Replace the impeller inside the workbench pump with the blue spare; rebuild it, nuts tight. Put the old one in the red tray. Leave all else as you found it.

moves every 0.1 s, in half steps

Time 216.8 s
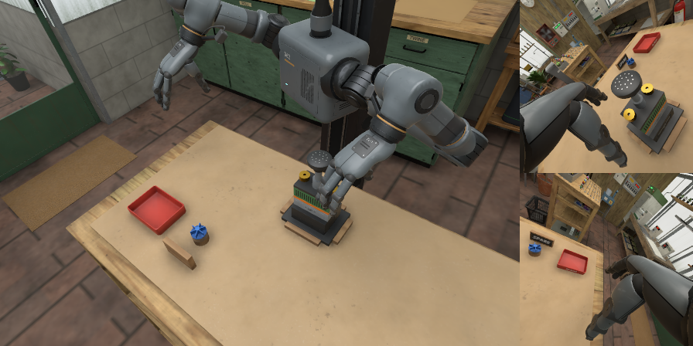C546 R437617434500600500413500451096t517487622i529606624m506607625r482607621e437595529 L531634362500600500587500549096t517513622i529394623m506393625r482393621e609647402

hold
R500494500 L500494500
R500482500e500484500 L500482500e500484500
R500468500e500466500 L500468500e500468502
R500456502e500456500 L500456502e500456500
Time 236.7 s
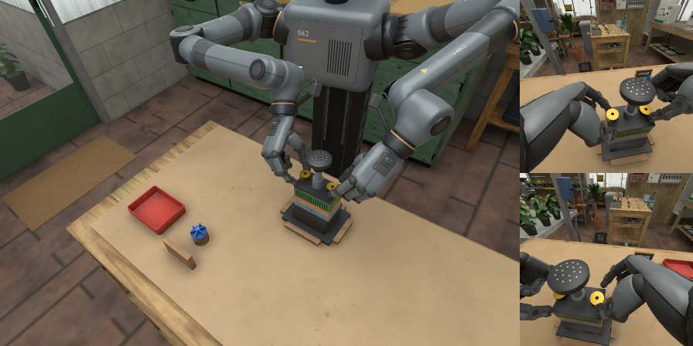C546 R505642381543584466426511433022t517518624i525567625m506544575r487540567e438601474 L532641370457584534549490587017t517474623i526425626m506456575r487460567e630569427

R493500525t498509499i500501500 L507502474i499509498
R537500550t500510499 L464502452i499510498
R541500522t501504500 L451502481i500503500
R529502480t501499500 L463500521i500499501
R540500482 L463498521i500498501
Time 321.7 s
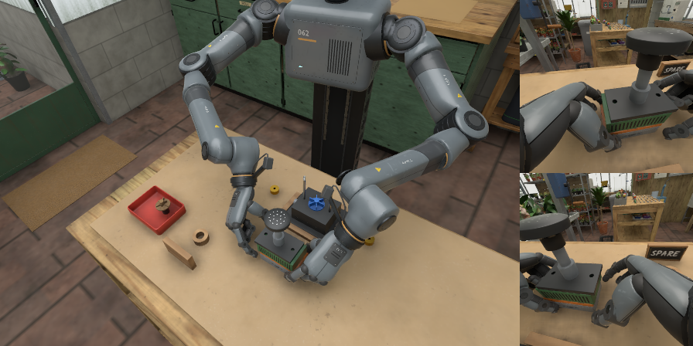C546 R482672357549577460430507429043t516505623i527585625m506545565r487542558e439622475 L502673342455583532550494586035t517490624i526422625m506455564r486458557e607637405

R503462540m500500506r500498507
R521460537i500501500m500500506r500499505
R525464531m500499505r500500503
R522470523r500500502
R511482513m500500502
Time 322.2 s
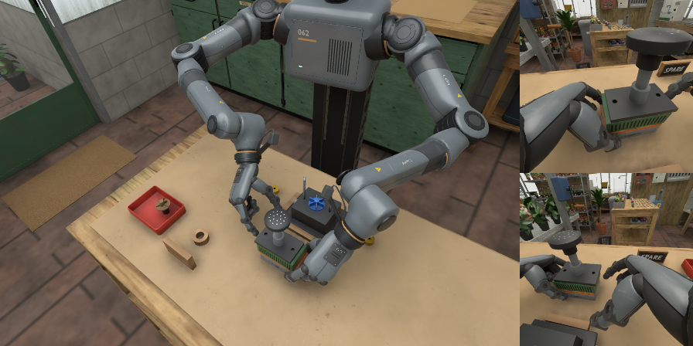C546 R486662367548579461430507429048t517502623i527590625m506544574r487540566e434616479 L502673342455583532550494586035t517490624i526422625m506455564r486458557e607637405

R504494505
hold
hold
R505500496
R508500493
R508500493
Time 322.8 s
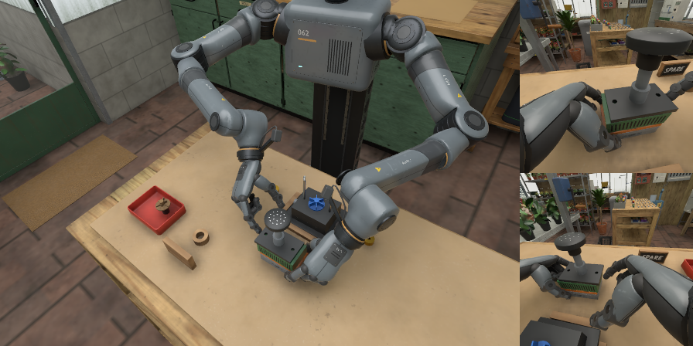C546 R487662366548579461430507429048t517502623i527590625m506544575r487540566e435616479 L502673342455584532550494586035t517490624i526422625m506455564r486458557e607637405

R505500496
R506500498
R505500496
R505500496
Lt501481498
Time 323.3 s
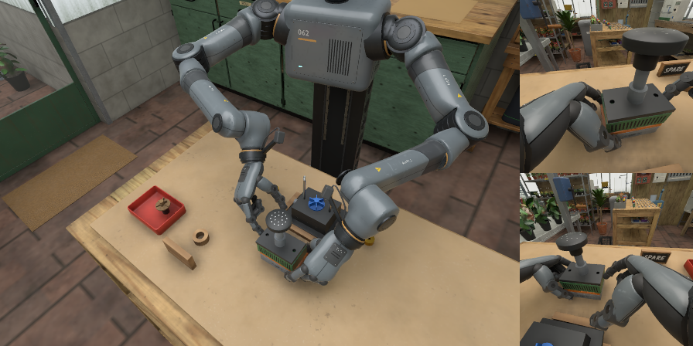C546 R488662365548579461430507429048t517502623i527590625m506544575r487540566e436616477 L502673342455583532550494586035t517490624i526422625m506455564r486458557e607637405

R504498499
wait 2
R500500500
hold
R498496501
R497494503
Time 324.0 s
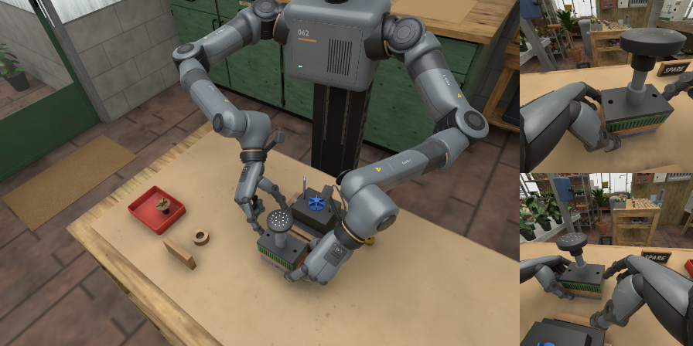C546 R489661365548579461430507429048t517502623i527590625m506544575r487540566e436616477 L502673342455583532550494586035t517490624i526422625m506455564r486458557e607637405

R498494501
hold
hold
R502500499
hold
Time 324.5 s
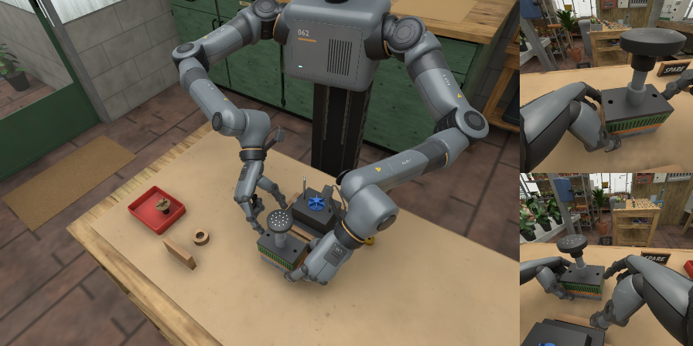C546 R489660365548579461430507429048t517502623i527590625m506544575r487540566e436615477 L502673342455583532550494586035t517490624i526422625m506455564r486458557e607637405

hold
R496502501
R491506499
R486514493
R483522485
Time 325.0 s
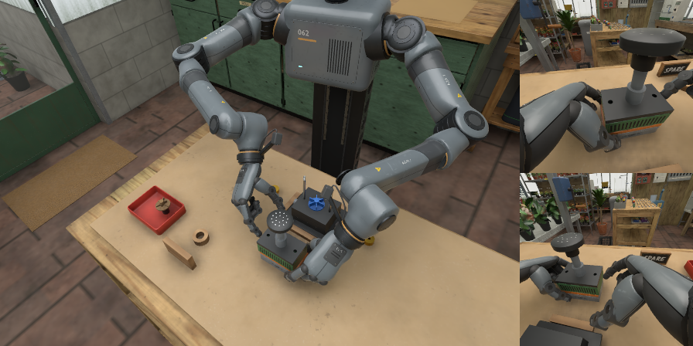C546 R486663364548579461430507429048t517502623i527590625m506544575r487540566e436616477 L502673342455584532550494586035t517490624i526422625m506455564r486458557e607637405

R489520483
R497514486
R501508491
R502502495
hold
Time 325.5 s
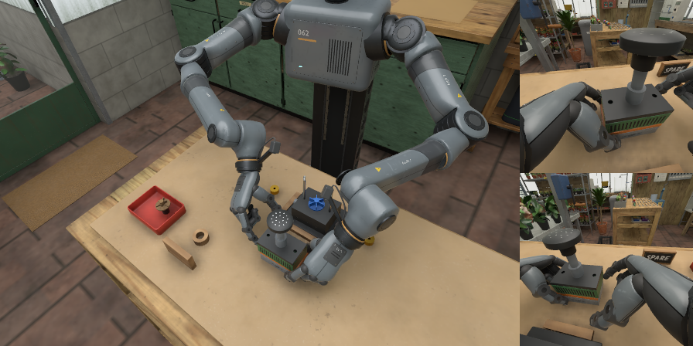C546 R486665361548579461430507429048t517502623i527590625m506544575r487540566e437618476 L502673342455584532550494586035t517490624i526422625m506455564r486458557e607637405

R504500499
R506500498
hold
hold
hold
R502500499
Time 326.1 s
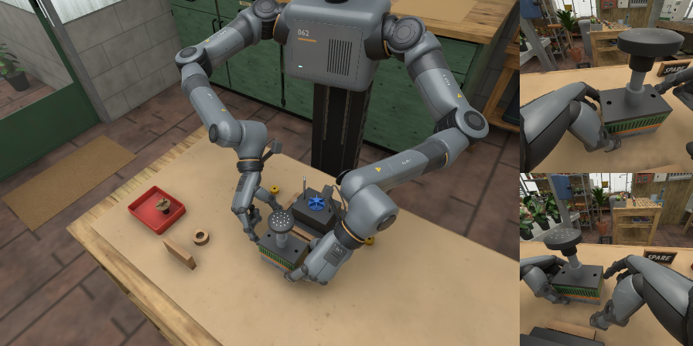C546 R487665361548579461430507429048t517502623i527590625m506544575r487540566e438618475 L502673342455584532550494586035t517490624i526422625m506455564r486458557e607637405

hold
R502500499
hold
R499496503
R497490508
R501482514
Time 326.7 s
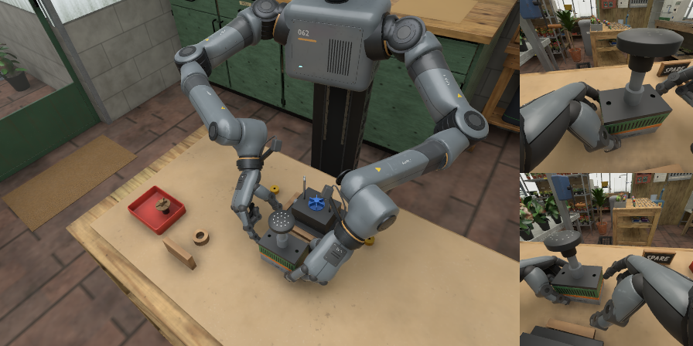C546 R486664362548579461430507429048t517502623i527590625m506544575r487540566e437617476 L502673342455583532550494586035t517490624i526422625m506455564r486458557e607637405

R509476516
R511478513
R509486507
R507492502
R504498499
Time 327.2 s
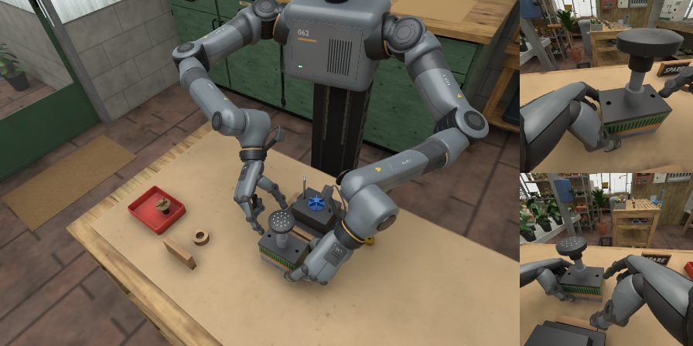C546 R489660365548579461430507429048t517502623i527590625m506544575r487540566e436615477 L502673342455583532550494586035t517490624i526422625m506455564r486458557e607637405

R503500497
hold
R502500499
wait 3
R500504504
R500508511
